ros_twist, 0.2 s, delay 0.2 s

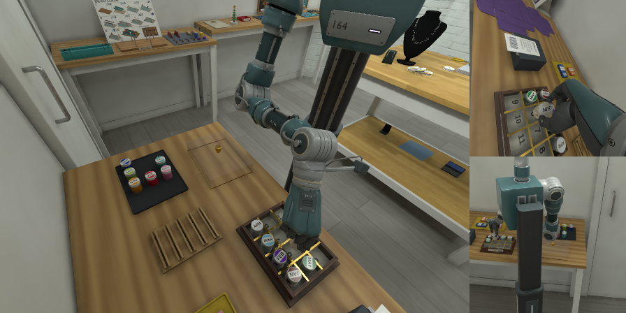R 440 104 101, -1 0 -100, 92 40 -1, 16, tips 15 25 124, 15 68 125, 7 45 63, -10 42 56, -22 42 51. Base. Camera 735 96 586, -61 -38 -69, -56 83 4

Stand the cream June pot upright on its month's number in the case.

twist: {linear: {x: -0.004, y: -0.001, z: -0.083}, angular: {x: 0.00, y: 0.00, z: 0.00}}
gripper: {position: 0.001}
thumb: {thumb_x: 0.000, thumb_y: 0.000, thumb_z: 0.000}
index: {index_x: 0.000, index_y: 0.000, index_z: 0.000}
middle: {middle_x: 0.000, middle_y: 0.000, middle_z: 0.000}
ring: {ring_x: 0.000, ring_y: 0.000, ring_z: 0.000}
little: {little_x: 0.000, little_y: 0.000, little_z: 0.000}
cmd_vel: {linear: {x: 0.000, y: 0.000}, angular: {z: 0.00}}
